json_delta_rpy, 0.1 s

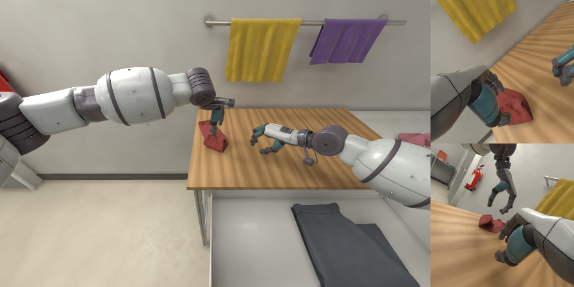R 722 -189 220, 32 35 -88, 59 66 47, 30, tips 21 33 153, 30 83 155, 6 84 154. L 796 -6 270, 1 0 -100, -97 26 -1, 59, tips 21 -18 153, 30 -98 155, 6 -98 154. Base. Head 0 42. Camera 237 -1 673, 74 0 -67, 0 -100 0

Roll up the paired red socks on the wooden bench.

{"right": {"grip": 0.26}, "left": {"position": {"x": -4.9, "y": 2.4, "z": -6.7}, "rotation": {"roll": -0.9, "pitch": -2.2, "yaw": -2.2}, "grip": 0.41}}
